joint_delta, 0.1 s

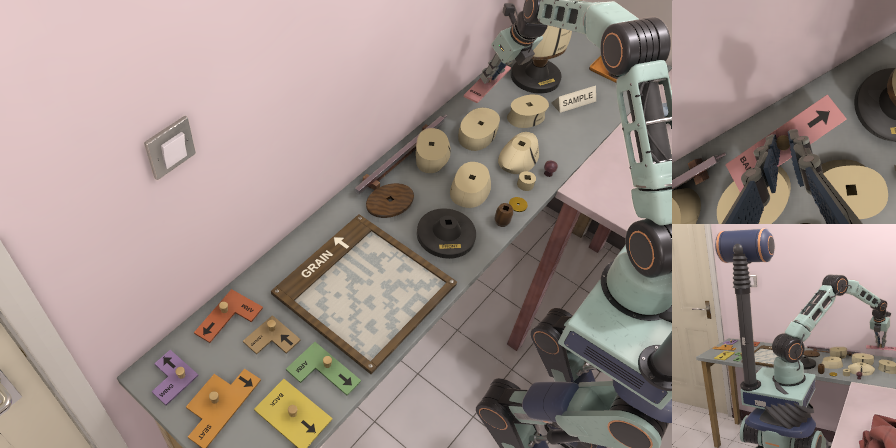R joints 34 43 -2 75 13 40 -26, 616 -380 118, 37 -12 -92, -30 -95 0, 15. Torso joints 280. Base. Camera 0 973 1284, 40 -48 -78, -76 -65 0

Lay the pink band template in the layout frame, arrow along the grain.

R533441557598506481391485
